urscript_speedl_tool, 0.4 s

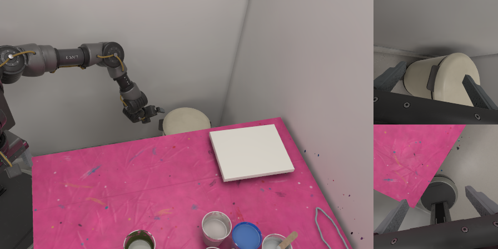R -355 811 473, 0 100 0, -50 0 -87, 110. L -53 1428 1233, 37 73 58, 87 -49 6, 110. Camera 1858, 6 77 64, 100 -8 0

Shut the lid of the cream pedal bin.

speedl(in_tool([0.000, 0.000, 0.000, 0.00, 0.00, 0.00]), a=5) # right
rq_move(0) # right
speedl(in_tool([0.023, 0.006, -0.045, 0.20, 0.00, 0.14]), a=5) # left
rq_move(0) # left
